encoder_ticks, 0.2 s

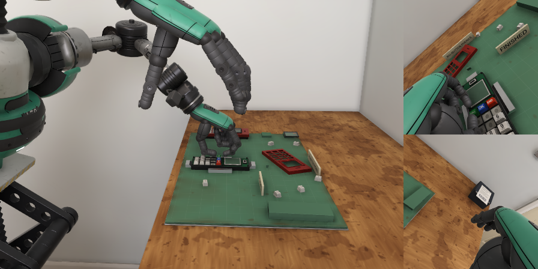R joints 6 121 34 119 102 -66 46, 496 -249 255, 0 0 -100, 100 0 0, 96, tips 15 -12 123, 21 106 124, 4 106 125, -13 107 122, -28 104 102. L joints 117 60 -112 127 47 -64 80, 525 161 21, 7 -1 -100, -100 1 -7, 5, tips 18 -32 106, 18 -61 108, 6 -44 70, -10 -42 61, -22 -41 56. Torso joints 149. Base. Camera 540 -726 365, -6 95 -31, 100 7 0
2112,3426,2431,3397,3208,1297,2575,96,15,-12,123,21,106,124,4,106,125,-13,107,122,-28,104,102,3374,2728,777,3492,2578,1318,2960,5,18,-32,106,18,-61,108,6,-44,70,-10,-42,61,-22,-41,56,149,0,0,2048

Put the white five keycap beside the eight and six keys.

2112,3426,2431,3397,3208,1297,2575,96,15,-12,123,21,106,124,4,106,125,-13,107,122,-28,104,102,3376,2729,779,3492,2581,1317,2958,5,18,-33,106,18,-61,108,6,-44,72,-10,-42,63,-22,-41,57,149,0,0,2048
